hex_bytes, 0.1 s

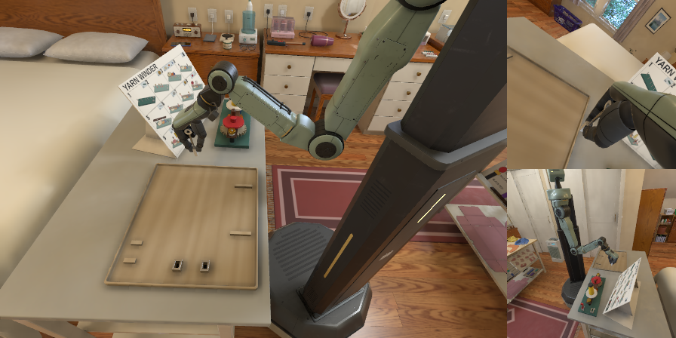R -173 522 621, 8 100 -1, -99 8 12, 0, tips 19 41 148, 22 65 151, 8 53 76, -13 51 68. Base. Camera 630, 4 70 71, 100 -5 0

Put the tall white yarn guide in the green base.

6D182A7F08167E480CFFF800800800800800800800800800800800800800800800
